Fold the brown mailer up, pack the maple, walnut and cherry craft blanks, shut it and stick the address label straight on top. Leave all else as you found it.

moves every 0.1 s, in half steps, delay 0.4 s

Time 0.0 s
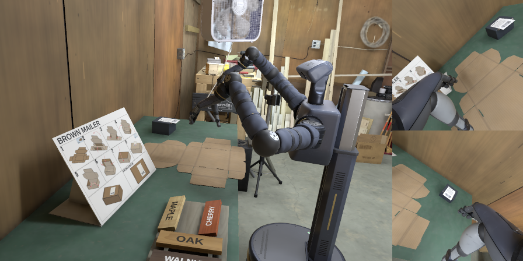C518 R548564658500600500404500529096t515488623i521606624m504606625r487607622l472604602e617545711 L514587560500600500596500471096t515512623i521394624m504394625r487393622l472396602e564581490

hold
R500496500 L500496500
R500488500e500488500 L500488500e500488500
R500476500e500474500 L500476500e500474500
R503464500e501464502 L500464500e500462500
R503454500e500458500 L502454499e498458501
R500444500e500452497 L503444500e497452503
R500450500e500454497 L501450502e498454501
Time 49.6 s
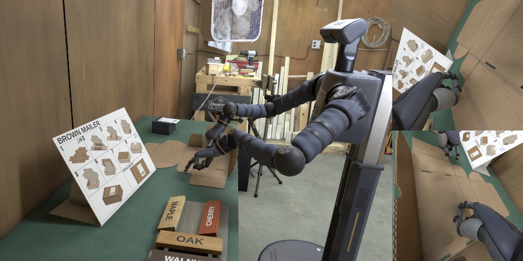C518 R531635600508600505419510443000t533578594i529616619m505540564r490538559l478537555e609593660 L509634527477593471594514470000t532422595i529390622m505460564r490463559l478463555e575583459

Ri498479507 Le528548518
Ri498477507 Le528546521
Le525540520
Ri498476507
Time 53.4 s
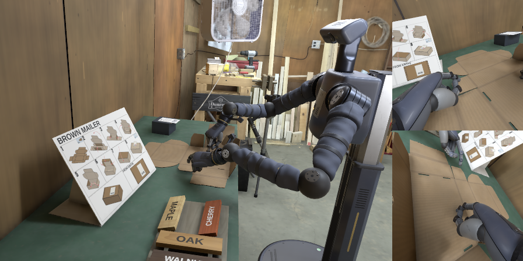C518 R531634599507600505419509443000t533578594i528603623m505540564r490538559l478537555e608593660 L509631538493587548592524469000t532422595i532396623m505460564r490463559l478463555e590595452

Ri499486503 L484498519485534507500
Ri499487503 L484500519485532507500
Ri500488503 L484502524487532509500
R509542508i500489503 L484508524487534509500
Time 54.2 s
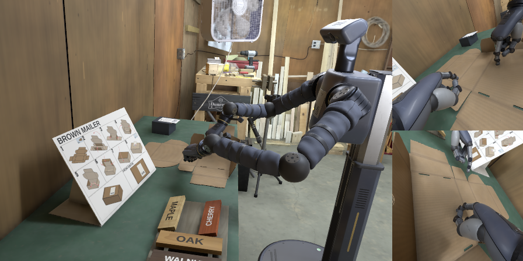C518 R531634599507600505419509442000t533578594i528605623m505540564r490538559l478537555e608593660 L504629545501595531561524425000t532422595i529390622m505460564r490463559l478463555e576588461

Ri499490502 L486532520491522505500
L491520511496512501500
Ri499491502 L493508504
Ri500494502 L493504501500500500500
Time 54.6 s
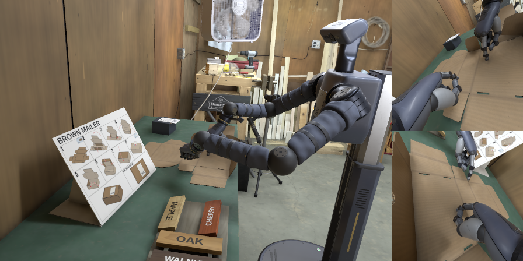C518 R531634600507600505419509442000t533578594i529605623m505540564r490538559l478537555e609593660 L501633550501598522539520410000t532422595i529390622m505460564r490463559l478463555e570588471

Ri500495501
Ri500496501
Ri500496501 L495494497497502500500
L491472484493504501500
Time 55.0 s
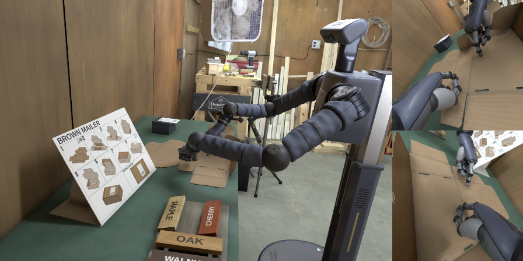C518 R531634599507600505419509442000t533578594i528605623m505540564r490538559l478537555e609593660 L501636552501598519532518407000t532422595i529390622m505460564r490463559l478463555e569588475

L485452468489506502500
L482446455487506503500e486458475
Ri500496502 L481446450489506502500e489456472
L483444449490506501500
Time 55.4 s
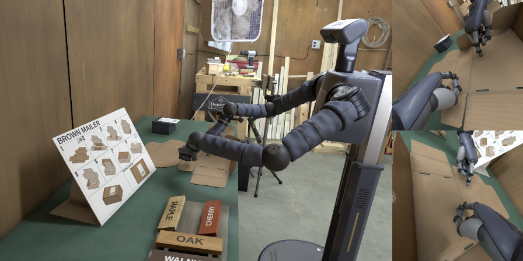C518 R531634600508600505419509442000t533578594i529607622m505540564r490538559l478537555e609593660 L500634552500599517531516406000t532422595i529390622m505460564r490463559l478463555e568586474

Ri500497501 L489454457493498501500
R505540503i500498501 L499482472493482504500
L508508485491470508500
Ri500498501 L513516491492464509500
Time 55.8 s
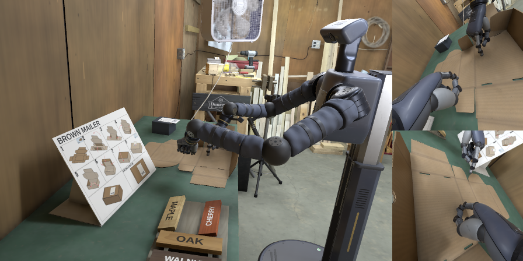C518 R532634600508600505419509442000t533578594i529607622m505540564r490538559l478537555e609593660 L498621542498600509526509404000t532422595i529390622m505460564r490463559l478463555e566577468

Ri500499501 L513516491494464511500
L512516492494464511500
L512518492494464511500
R504540502i500499500 L512516492494464511500
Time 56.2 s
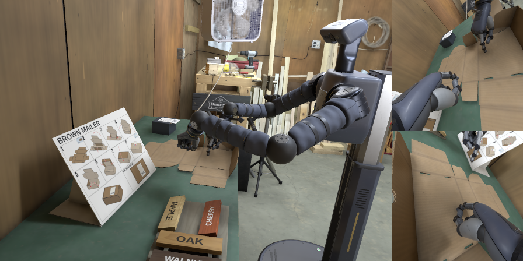C518 R532634600508600505419509442000t533578594i529608622m505540564r490538559l478537555e609593660 L499617536492600502540505408000t532422595i529390622m505460564r490463559l478463555e570576460

L512516492492464509500
Ri501500500 L512516492492464509500
L512518492492464509500
L509516492494464511500
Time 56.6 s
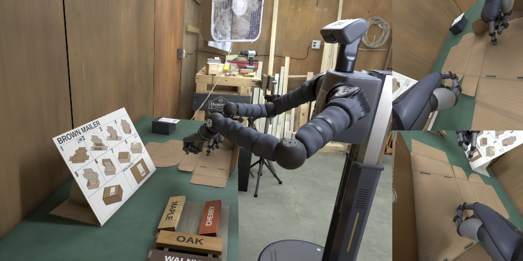C518 R532634600508600505419509442000t533578594i529608622m505540564r490538559l478537555e609593660 L503619534484598494563506422000t532422595i529390622m505460564r490463559l478463555e574577455

L509516492494464511500
L511516491494462511500
L509524492492466509500
Ri500501500 L506546495492474507500
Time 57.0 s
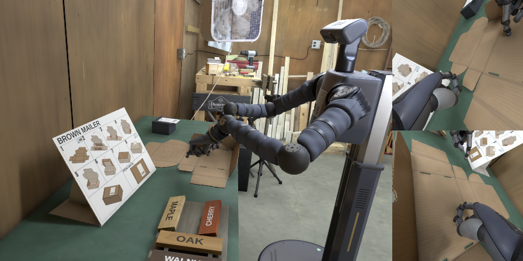C518 R532634600508600505419509442000t533578594i529609622m505540564r490538559l478537555e609593660 L507622532479596484581508441000t532422595i529390622m505460564r490463559l478463555e576582455

L500562497495482504500
L497568497e509522511
L496564498e508514506
Ri501501499 L493552498
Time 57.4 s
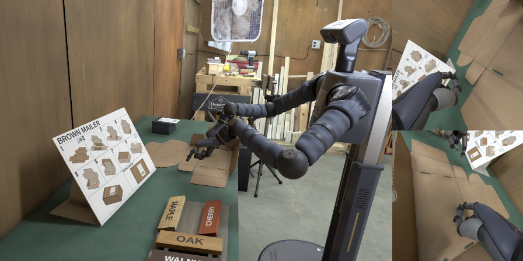C518 R532634600508600505419509442000t533578594i529609622m505540564r490538559l478537555e609593661 L510625529477594474592513463000t532422595i529390622m505460564r490463559l478463555e577588460

L494538505
L498528513
L497524518505500493500
Ri501499501 L496524514518502490500i503504502
